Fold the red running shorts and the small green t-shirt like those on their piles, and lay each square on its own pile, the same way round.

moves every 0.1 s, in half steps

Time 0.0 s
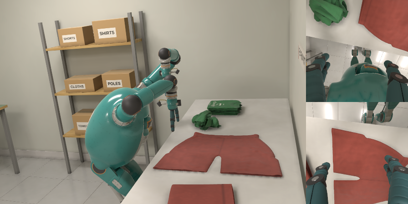C515 R512645670500600501518499598126t500425646i512574647m488574647e463596614 L509619753500600500482500402126t500575645i512426647m488426647e527580823

hold
R499500487
R498500467
R496498449
R495498440
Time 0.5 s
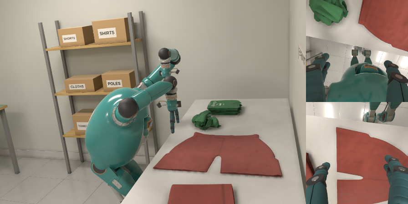C515 R511645662500600501518499598126t500425646i512574647m488574647e458599612 L509619753500600500482500402126t500575645i512426647m488426647e527580823

R494498433
R494498427
R493498420
R493498414
R492496409
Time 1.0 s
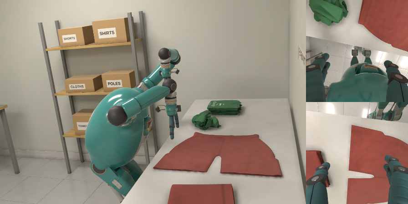C515 R509645641500600501518499598126t500425646i512574647m488574647e446606608 L509619753500600500482500402126t500575645i512426647m488426647e527580823

R492496405
R491496402
R492498400
R492498400e479514498
R492498398e486514499
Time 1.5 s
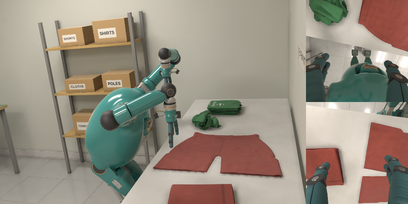C515 R507644614500600501518499598126t500425646i512574647m488574647e437610608 L509619753500600500482500402126t500575645i512426647m488426647e527580823

R492496400e492508499
R492498400e498502499
R492496405
R492498409
R495498414
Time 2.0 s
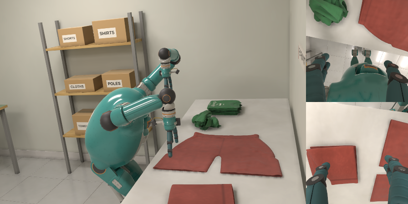C515 R504643588500600501518499598126t500425646i512574647m488574647e437611607 L509619753500600500482500402126t500575645i512426647m488426647e527580823

R495498419
R496498428
R496498434
R495498440
R495498447
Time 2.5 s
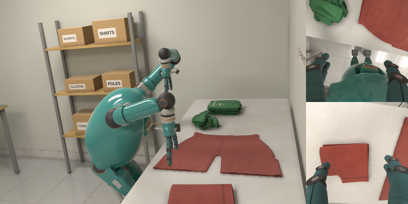C515 R502643569500600501518500598126t500425646i512574647m488574647e443608608 L509619753500600500482500402126t500575645i512426647m488426647e527580823

R499498463
R499500485
hold
hold
hold
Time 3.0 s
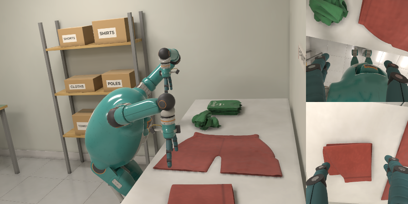C515 R502642566500600500518500598126t500425646i512574647m488574647e445608608 L509619753500600500482500402126t500575645i512426647m488426647e527580823

B496499499
B487496495
B474492489
B461488484
B451486480
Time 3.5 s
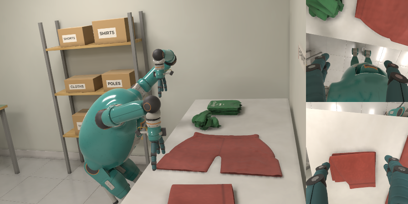C515 R483643562500600500522500598126t500425646i512574647m488574647e431608606 L497619749499600500478500402126t500575645i512426647m488426647e519580819

B444484478
B441483476
B440483476
B442483476
B447484479
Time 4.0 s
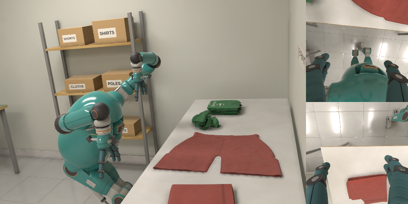C515 R433642556500600500530500595126t500425646i512574647m488574647e386608605 L463619741500600500470500405126t500575645i512426647m488426647e493580809

B456487482
B467491486
B479494491
hold
hold
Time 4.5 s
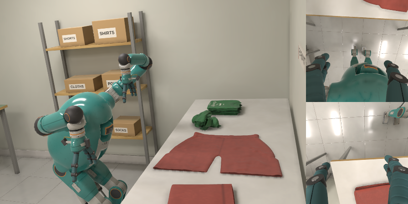C515 R412642555500600500534500594126t500425646i512574647m488574647e363608605 L449618739500600500466500406126t500575645i512426647m488426647e479580805

hold
hold
hold
hold
hold
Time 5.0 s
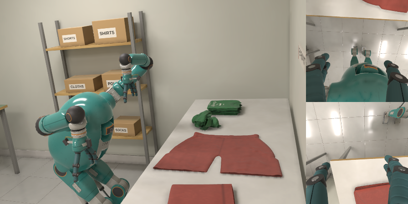C515 R413642555500600500534500594126t500425646i512574647m488574647e364608605 L450619738500600500466500406126t500575645i512426647m488426647e479580805

hold
hold
hold
R517500517500494500500t500502501i500498501m500498501 L518502503500494500500t500497501i500502501m500502501
R535500537500488500500t500508503i500494502m500494502 L538502506500488500500t500492503i500506502m500506502
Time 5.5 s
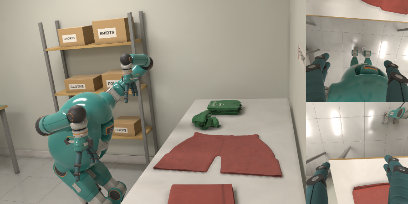C515 R416643557500600500531500595126t500426646i512573647m488573647e364608605 L453619739500600500469500405126t500574646i512427647m488427647e479580805

R546500548500482500500t500503501i500498501m500498501 L553504508500484500500t500497501i500502501m500502501
R550500554500480500500t500510503i500493502m500493502 L557506507500480500500t500490503i500508502m500508502
R553502557500480500500t500499498i500500499m500500499 L559508508500478500500t500501498i500500499m500500499
R556504560500480500500t500500498i500499499m500499499 L563510509500478500500t500500498i500501499m500502499
R559504564500476500500t500498497i500500498m500500498 L568514507501476498500t500502497i500500498m500500498
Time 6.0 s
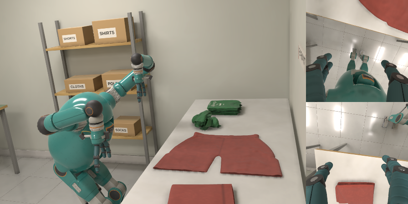C515 R430643572500600499513501599120t500431646i512568648m488568648e366607605 L469621741499600500488500401120t500569646i512431648m488432648e482585811

R562504567503474499500t500502499i500498499m500498499 L570518508501474498500t500498499i500502499m500502499e504514517
R562508567503472499500t500504499i500497499m500497499 L572522509501474498500t500496499i500503499m500503499e502512516
R563510570500472500500t500504500i500496500m500496500 L574524507500472500500t500495500i500504500m500504500
R564510572500470500500t500504500i500496500m500496500 L577528506500470500500i500504500m500504500
R564510572500470500500t500507500i500496500m500496500 L579532507501470498500t500493500i500505500m500505500
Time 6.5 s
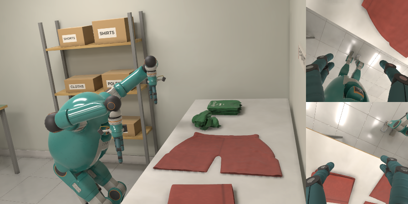C515 R447645591500600500486500599110t500436646i512563647m488563647e375605605 L489627743499600500514500401110t500564645i512437647m488437647e483590814

R562514571500468500500t500507500i500496500m500496500e545488505 L578536504499470497500t500498500
R560516573503468499500i500492500m500492500e546484507 L576538504498468499500t500495500i500508500m500508500
R560516573503468499500t500502501i500499500m500499500 L576542504500466500500t500493500i500505500m500505500
R557520569500468500500t500506501i500493501m500493501 L577546502501466498500t500491500i500508500m500508500
R553522568500466500500t500502500i500496500m500496500 L574548499501468498500t500492500i500505500m500505500
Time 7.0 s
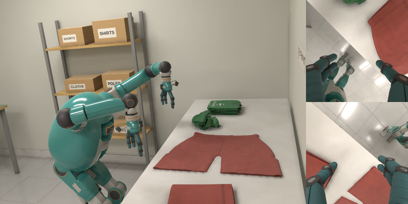C515 R463650610499600500457500590095t500444646i512557647m488557647e388602607 L510639743499600500544500410091t500554646i512446647m488446647e487596813

R551522567501466498500t500508499i500489499m500489499 L571548500501468498500t500494500i500508500m500505500
R548522564501468498500t500507499i500490499m500490499 L567550498501468498500t500494500i500505500m500505500
R543526562500468500500t500507500i500490500m500490500 L565552498499466497500t500494500i500505500m500505500e512516479
R540526558500468500500t500506500i500495500m500495500 L562552494499468497500t500494500i500505500m500505500
R537526555500468500500t500506500i500495500m500495500 L560550495500470500500t500494500i500505500m500505500
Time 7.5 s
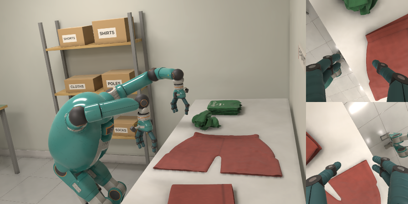C515 R475657627500600500431500573074t500453646i512544647m488544647e402602610 L528652742500600500569500427075t500545646i512454647m488453647e490602807

R532526551501470498500t500506500i500495500m500495500e539498515 L556550494500470500500t500495500i500505500m500505500
R528528550501472498500t500499500i500496500m500496500 L554550493501470498500t500494500i500505500m500508500
R525528546500472500500t500510499i500487499m500487499 L548548493501474498500t500496500i500505500m500505500
R523534541502474501500t500504500i500495500m500495500 L544548491499474497500t500496500i500505500m500505500
R520542536502476501500t500505500i500495500m500495500 L540550492498476499500t500496500i500505500m500505500
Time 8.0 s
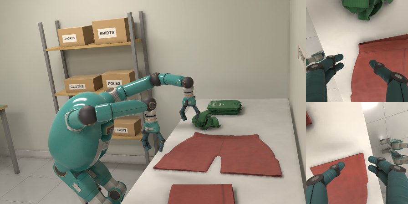C515 R482665639500600500415500553056t500462645i512535646m488535646e412603614 L541666740500600500585500448061t500538646i512460647m488460647e494609799

R516550532500478500500t500505500i500497500m500497500 L537552493500478500500t500495500i500505500m500505500
R513554528500480500500i500497500m500497500 L533554493501480498500t500495500i500505500m500505500
R511554526501480498500t500505500i500496500m500496500 L527550491501482498500t500495500i500505500m500505500
R508550523501482498500i500498500m500498500 L523546492500482500500i500505500m500505500
R508542518500486500500t500510498i500492499m500492499 L519540495498484499500i500502500m500502500
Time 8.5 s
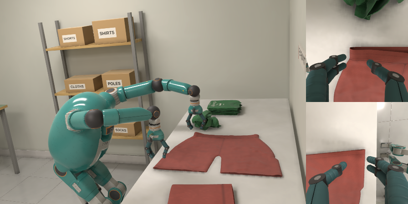C515 R486679646500600500407500536047t500467645i512531646m488531646e418609615 L549679738499600500593501464047t500532646i512467647m488467647e496617791

R505526510500492500500t500502500i500499500m500499500 L511524498t500491498i500506499m500506499
Rt500507499i500495500m500495500 L504508500t500499500i500503500m500502500
Rt500497501i500502501m500502501 Lt500501500i500502500
hold
hold
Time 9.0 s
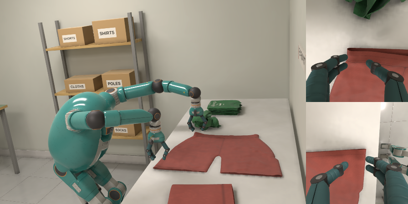C515 R486681647500600500406500534042t500470645i512529647m488529647e419610616 L550681738500600500594500466043t500530645i512470647m488470647e496619790

R500506500 L500506500
R500514500 L498514499
R500520500e504504501 L498520499
R500522500e504504501 L499522497
R500524500e504504501 L499524497
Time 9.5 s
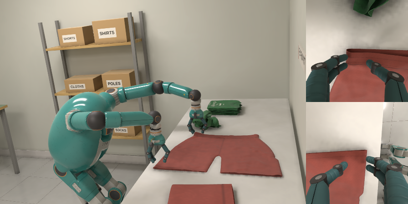C515 R486686647500600500406500534043t500469646i512529647m488529647e420611616 L550686738500600500594500466044t500531645i512470647m488470647e497621790

R500524500 L498524499
R500520500 L498522499
R500516500 L498516499
R500510500 L498508499
hold
